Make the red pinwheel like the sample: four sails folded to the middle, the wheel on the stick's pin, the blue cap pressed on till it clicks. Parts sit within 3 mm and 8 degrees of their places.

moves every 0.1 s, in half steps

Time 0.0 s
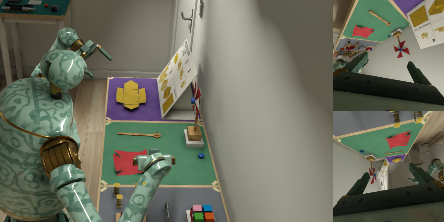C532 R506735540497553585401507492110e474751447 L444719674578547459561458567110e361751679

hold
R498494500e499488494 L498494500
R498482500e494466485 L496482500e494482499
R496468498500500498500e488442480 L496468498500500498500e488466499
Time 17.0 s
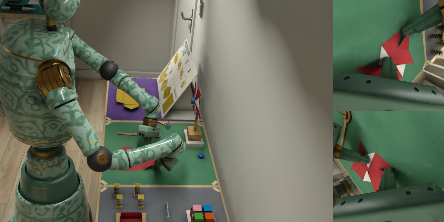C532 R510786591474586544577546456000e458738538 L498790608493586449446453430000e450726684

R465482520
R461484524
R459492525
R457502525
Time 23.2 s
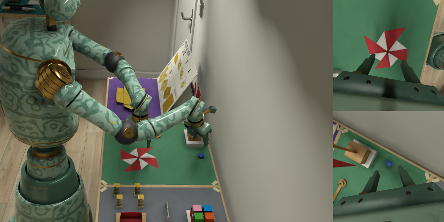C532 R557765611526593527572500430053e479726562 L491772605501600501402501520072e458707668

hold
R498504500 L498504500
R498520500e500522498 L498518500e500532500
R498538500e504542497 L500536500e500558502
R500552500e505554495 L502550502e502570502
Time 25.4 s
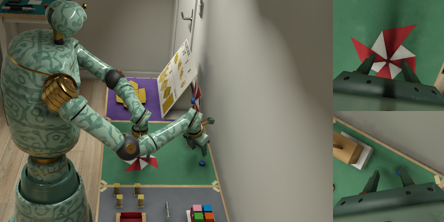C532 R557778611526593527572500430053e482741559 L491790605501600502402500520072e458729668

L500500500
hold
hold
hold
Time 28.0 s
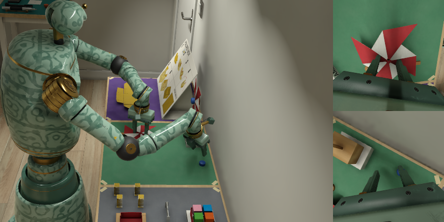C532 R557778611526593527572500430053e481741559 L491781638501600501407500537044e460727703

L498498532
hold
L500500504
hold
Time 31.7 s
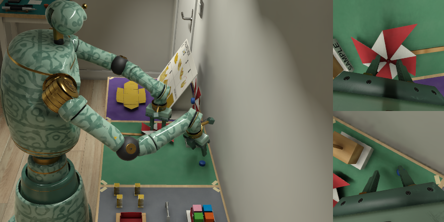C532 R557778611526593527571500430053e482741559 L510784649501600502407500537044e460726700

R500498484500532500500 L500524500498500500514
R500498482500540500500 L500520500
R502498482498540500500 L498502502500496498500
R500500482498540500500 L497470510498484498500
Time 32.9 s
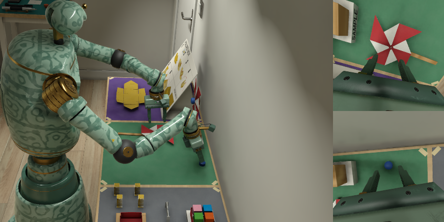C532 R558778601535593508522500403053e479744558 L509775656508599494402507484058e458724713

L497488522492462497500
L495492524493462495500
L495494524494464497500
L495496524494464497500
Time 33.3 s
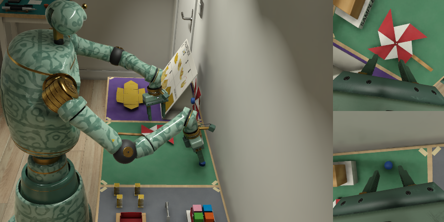C532 R558778601535593508522500403053e479744558 L509774660513599492409509461058e455724720

L497498524493464495500
L497500524493464495500
L497498526494464497500
L495498524494462497500
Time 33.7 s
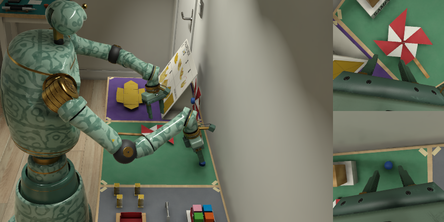C532 R558778601535593508522500403053e479744558 L508773666519598492425509435058e452724725

L495498524495462495500
L497498526493464495500
L497498526492464497500
L497500526492464497500
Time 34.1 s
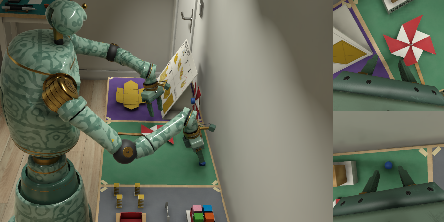C532 R558778601535593508522500403053e479744558 L508773671524597492445507417058e448724730

L495500524494464497500
L495498524495464495500
L495498524495464495500
L497498526493462495500
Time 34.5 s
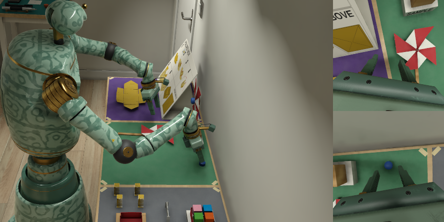C532 R558778601535593508522500403053e479744558 L507773676529596495470504405058e445724734

L497498526492464497500
L495500526492464497500
L495500524494466497500
L496498516496478498500
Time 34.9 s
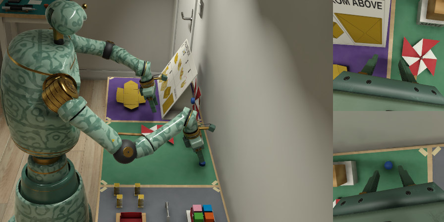C532 R558778601535593508522500403053e479744558 L506773681532595498494500400058e442725737

hold
hold
L500500500
R500502500500500500497
R508518501
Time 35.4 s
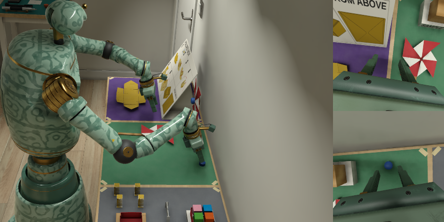C532 R558779601535593508522500403050e479744558 L506773682532595498496500400058e441725738

R518534504
R518540504
R514536502500500498488
R508526501
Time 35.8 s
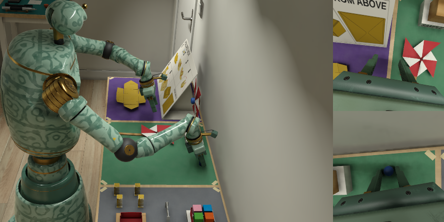C532 R561786602535593508522500403038e480744560 L506773682532595498495500400058e441725738

R502516500
R500506500500500500500
hold
hold
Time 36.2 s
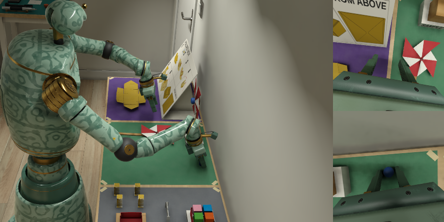C532 R562788602535593508522500403038e480744561 L506773682532595498495500400058e441725738

R498502500500500500477
hold
hold
hold
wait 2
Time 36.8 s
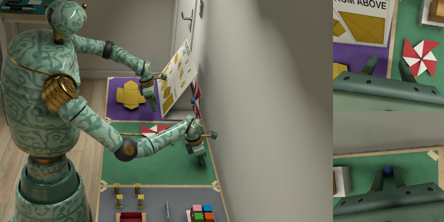C532 R562788602536593509522500403027e479744561 L506773682532595498495500400058e441725738

R476470497498492500500
R449442502498484500500
R433438522500480500500
R426454544500480502500
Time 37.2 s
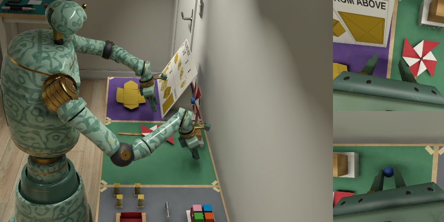C532 R551779605535593512533500406027e477747556 L506773682532595498495500400058e441725738

R426474564500480502500
R429488572500480502500
R430496576500480502500
R430498576500480502500
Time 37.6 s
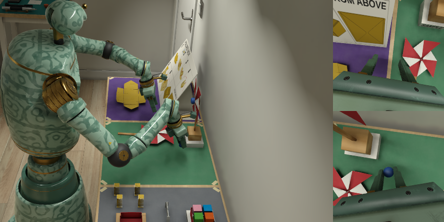C532 R537776620533593516546499411027e474751560 L506773682532595498495500400058e441725738

R430500576502480500500
R430500576502480500500
R432500577500482500500
R432500577500482502500
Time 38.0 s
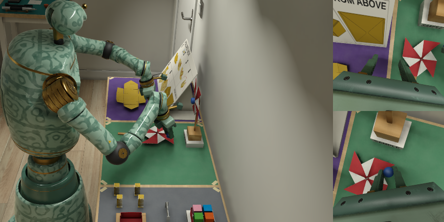C532 R523776636530593521557499418027e471754567 L506773682532595498495500400058e441725738

R430504576500480502500
R435506571500480500500
R454506551
R475504527
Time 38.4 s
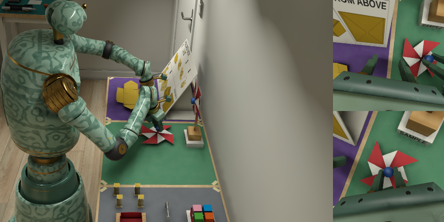C532 R512778648528593523566499425027e468756575 L506773682532595498495500400058e441725738

hold
hold
hold
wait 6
R498504500
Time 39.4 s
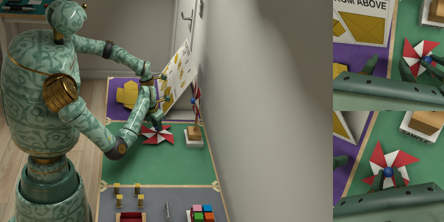C532 R511778649528593524566500425027e468756575 L506773682532595498495500400058e441725738

R496510500
R496514500
R498512498
R500510500
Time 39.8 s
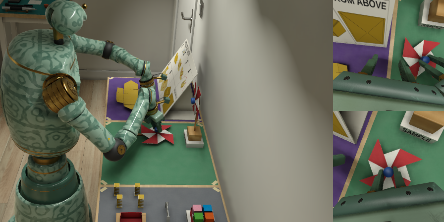C532 R511780649528593523566500425027e467757575 L506773682532595498495500400058e441725738

R500508500
R498506500
hold
hold
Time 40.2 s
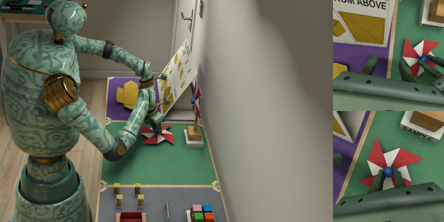C532 R511782649528593524566500425027e467757574 L506773682532595498495500400058e441725738

R500498500
R500500500
R500508500
R500516500
R500520500
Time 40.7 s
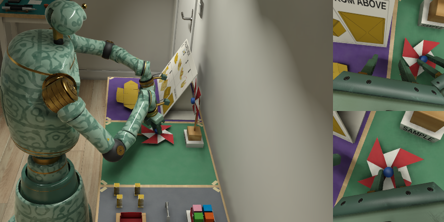C532 R511782649528593524566500425027e467757574 L506773682532595498495500400058e441725738

R500526500
R500528500
R500522500
R498506498
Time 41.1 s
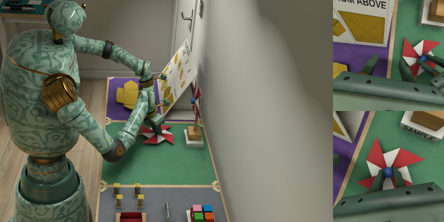C532 R511783649529593524566500424027e466757574 L506773682532595498495500400058e441725738

R498492498
R498486500
R498482500
hold
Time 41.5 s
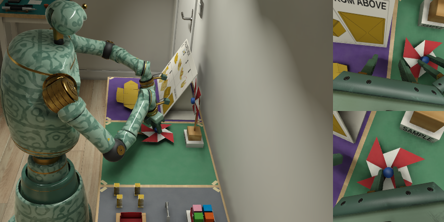C532 R511781649528593524566500425027e467757575 L506773682532595498495500400058e441725738

R500496500
hold
hold
hold
R498508500
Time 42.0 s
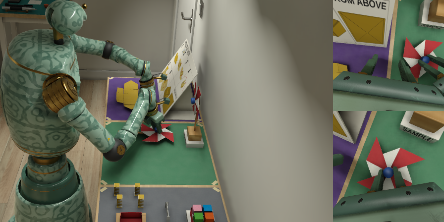C532 R511781649528593524566500425027e467757575 L506773682532595498495500400058e441725738

R498518500500498500519
R500514498
hold
hold
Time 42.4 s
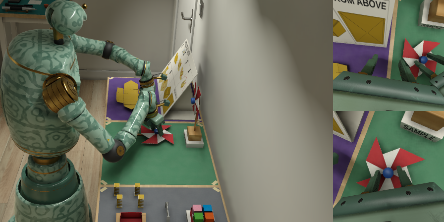C532 R511784649527593524566500425046e466757574 L506773682532595498495500400058e441725738

R498494500500500500514
R493472495
R485446488
R467428472
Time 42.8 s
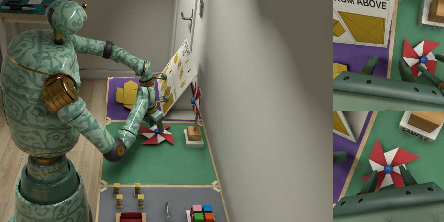C532 R509776647527593524566500425060e467757574 L506773682532595498495500400058e441725738

R449422458e511494475
R442420449e543466447
R446422449500502500500e571432428
R464452465e557440446
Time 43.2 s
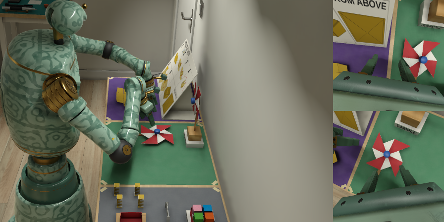C532 R498760637529593524566499425060e474750565 L506773682532595498495500400058e441725738

hold
R496500498
hold
hold
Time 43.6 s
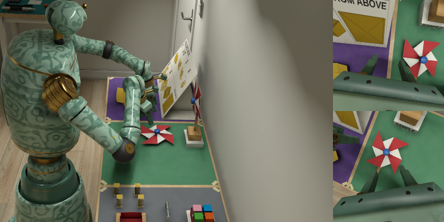C532 R497760637528593524566500425060e477747562 L506773682532595498495500400058e441725738

hold
hold
hold
hold
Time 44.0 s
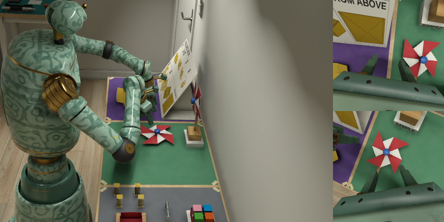C532 R497760636528593524566500425060e477747562 L506773682532595498495500400058e441725738

hold
hold
hold
hold
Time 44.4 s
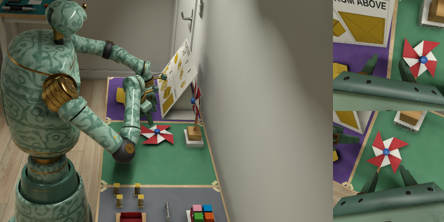C532 R497760636528593524566500425060e477747562 L506773682532595498495500400058e441725738

done
